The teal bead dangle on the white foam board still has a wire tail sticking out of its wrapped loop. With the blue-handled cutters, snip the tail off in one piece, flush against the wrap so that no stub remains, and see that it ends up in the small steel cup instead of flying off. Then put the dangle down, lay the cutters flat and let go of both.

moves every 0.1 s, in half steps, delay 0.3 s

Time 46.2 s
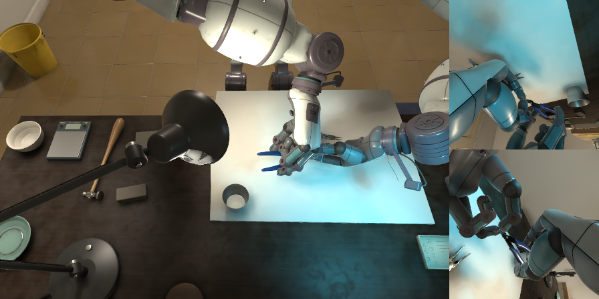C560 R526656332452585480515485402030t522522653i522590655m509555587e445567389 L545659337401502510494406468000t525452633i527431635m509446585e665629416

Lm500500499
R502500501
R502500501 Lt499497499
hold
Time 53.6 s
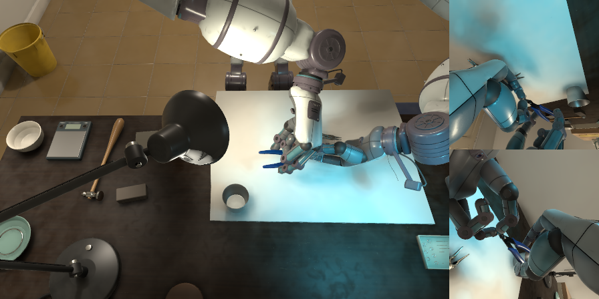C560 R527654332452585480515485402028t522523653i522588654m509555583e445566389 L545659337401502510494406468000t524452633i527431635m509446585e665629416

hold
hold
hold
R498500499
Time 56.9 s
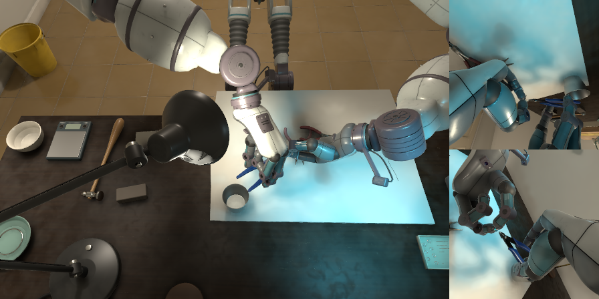C560 R513658325482594470557484419029t522523654i522590655m509555585e407573405 L530658339401502510494406468000t524452633i527431635m509446585e659630410

Rm500500501
hold
hold
R502498501
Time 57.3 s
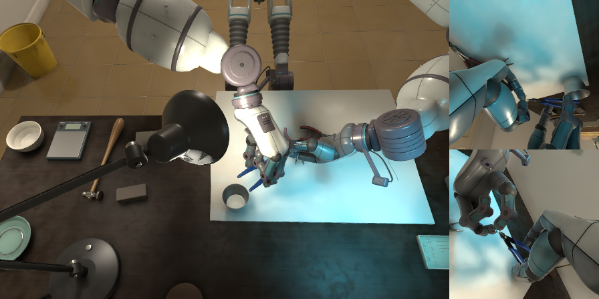C560 R514658325482594470557484419030t522522653i522590655m509554586e408573405 L530658339401502510494406468000t524452633i527431635m509446585e659630410

hold
hold
R502500501
hold
R502500501
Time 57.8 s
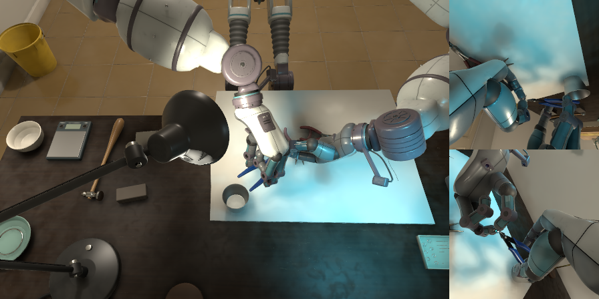C560 R514658325482594470557484419030t522522653i522590655m509554586e408573405 L530658339401502510494406468000t524452633i527431635m509446585e659630410

hold
hold
hold
R502498501
hold
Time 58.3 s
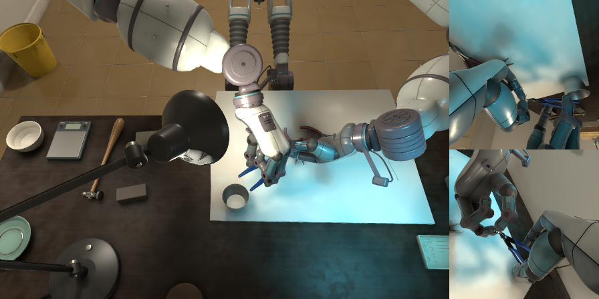C560 R515658325482594470557484419030t522522653i522590655m509554586e408573405 L530658339401502510494406468000t524452633i527431635m509446585e659630410

hold
hold
hold
hold
R502500501
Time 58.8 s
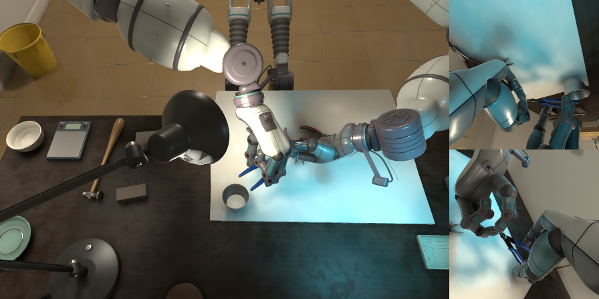C560 R515658325482594470557484419030t522522653i522590655m509554586e408573405 L530658339401502510494406468000t524452633i527431635m509446585e659630410

hold
hold
hold
hold
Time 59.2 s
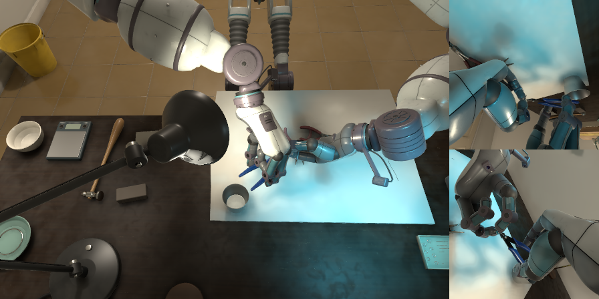C560 R515658325482594470557484419030t522522653i522590655m509554586e408573405 L530658339401502510494406468000t524452633i527431635m509446585e659630410

hold
R502498501
hold
hold
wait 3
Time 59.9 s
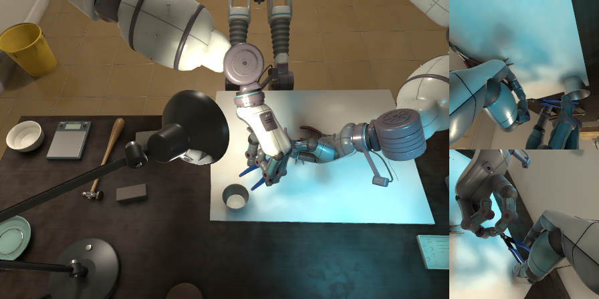C560 R515658325482594470557484419030t522522653i522590655m509554586e408572405 L530658339401502510494406468000t524452633i527431635m509446585e659630410

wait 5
R498500499
hold
hold
hold
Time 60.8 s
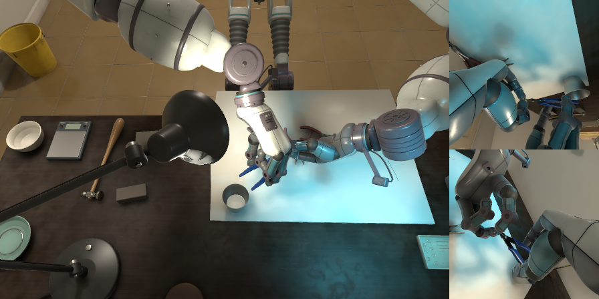C560 R515658325482594470557484419030t522522653i522590655m509554586e408572405 L530658339401502510494406468000t524452633i527431635m509446585e659630410

hold
R498500499
hold
R498502499
hold
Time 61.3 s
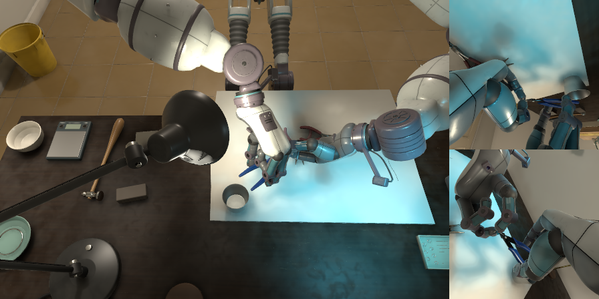C560 R515658325482594470557484419030t522522653i522590655m509554586e408572405 L530658339401502510494406468000t524452633i527431635m509446585e659630410

R498500499
hold
hold
R500500500
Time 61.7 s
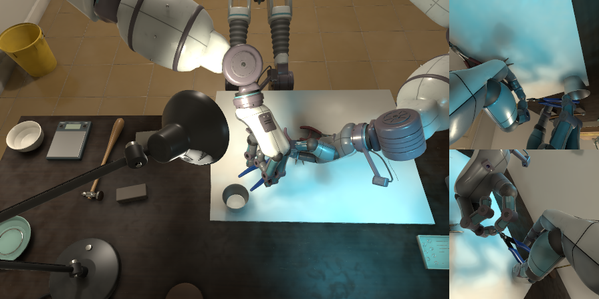C560 R515658325482594470557484419030t522522653i522590655m509554586e408573405 L530658339401502510494406468000t524452633i527431635m509446585e659630410

hold
hold
R502500501
Re504490500
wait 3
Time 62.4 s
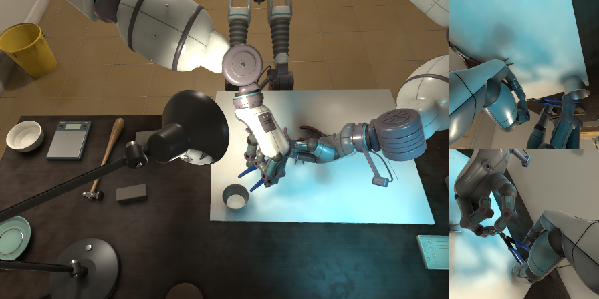C560 R515658325482594470557484419030t522522653i522590655m509554586e408573405 L530658339401502510494406468000t524452633i527431635m509446585e659630410

hold
hold
R502500501
hold
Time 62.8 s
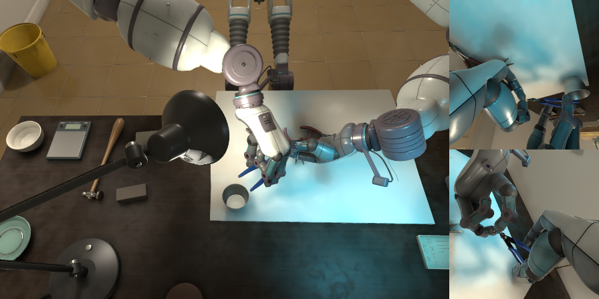C560 R515658325482594470557484419030t522522653i522590655m509554586e409572405 L530658339401502510494406468000t524452633i527431635m509446585e659630410

R502500501
hold
R501498503
R501498503
R502500501
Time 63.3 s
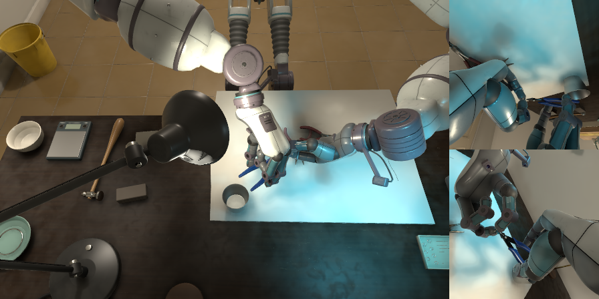C560 R515658325482594470557484419030t522522653i522590655m509554586e409572405 L530658339401502510494406468000t524452633i527431635m509446585e659630410

hold
hold
hold
hold
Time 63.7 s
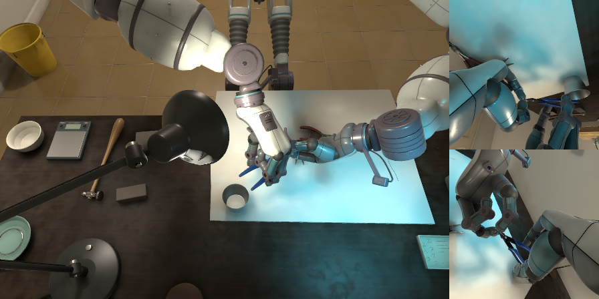C560 R515658325482594470557484419030t522522653i522590655m509554586e409572405 L530658339401502510494406468000t524452633i527431635m509446585e659630410

hold
hold
R499500502
hold
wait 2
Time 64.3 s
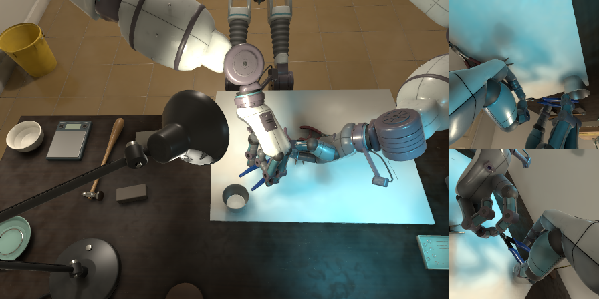C560 R515658325482594470557484419030t522522653i522590655m509554586e409572404 L530658339401502510494406468000t524452633i527431635m509446585e659630410

hold
hold
R502498501
hold
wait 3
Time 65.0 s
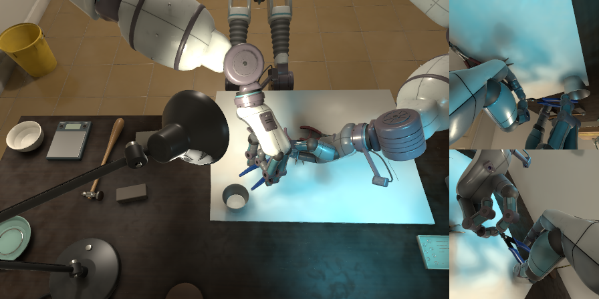C560 R515658326482594470557484419030t522522653i522590655m509554586e409572405 L530658339401502510494406468000t524452633i527431635m509446585e659630410

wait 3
R500498500
hold
hold
R500498500
hold
hold
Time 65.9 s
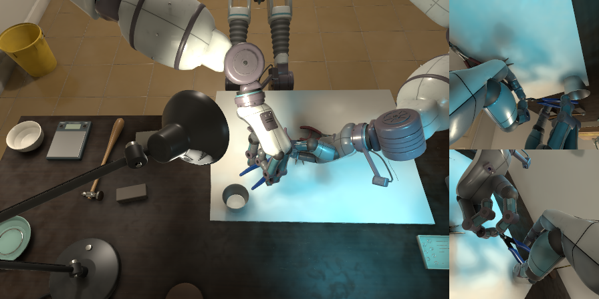C560 R515658326482594470557484419030t522522653i522590655m509554586e409571405 L530658339401502510494406468000t524452633i527431635m509446585e659630410

hold
Ri501495499
Rt500505500
R500498500m500500499
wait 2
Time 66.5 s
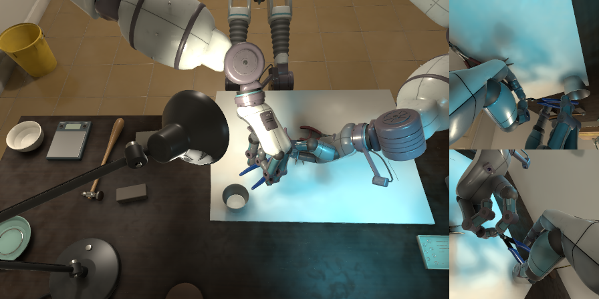C560 R515657326482594470557484419030t522522653i522590655m509554586e409571405 L530658339401502510494406468000t524452633i527431635m509446585e659630410

R500498500
hold
hold
hold
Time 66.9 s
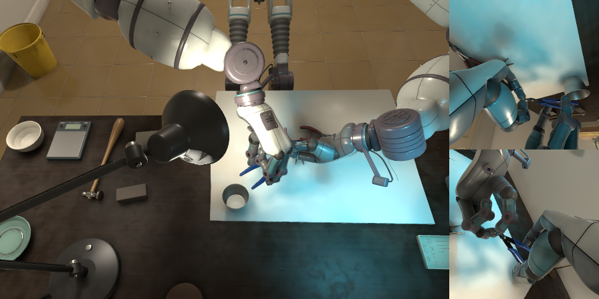C560 R515657326482594470557484419029t522522653i522590655m509554585e409571405 L530658339401502510494406468000t524452633i527431635m509446585e659630410

R498498499
hold
R500498500
hold
R500498500
